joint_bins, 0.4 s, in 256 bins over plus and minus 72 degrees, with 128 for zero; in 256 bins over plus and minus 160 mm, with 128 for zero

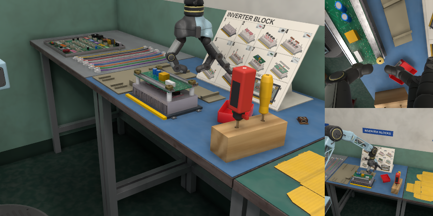R joints 21 37 -15 95 12 50 -10, 659 -368 124, -1 0 -100, 86 -50 -1, 27, tips 0 -26 158, 30 124 157, 0 24 160, -30 119 162. Torso joints 460. Base. Camera -87 -1140 457, 58 71 -40, 78 -63 0

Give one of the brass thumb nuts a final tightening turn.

131 130 132 128 127 125 116 46 128 128 128 128 128 128 128 128 128 128 128 128 128 128 128 128
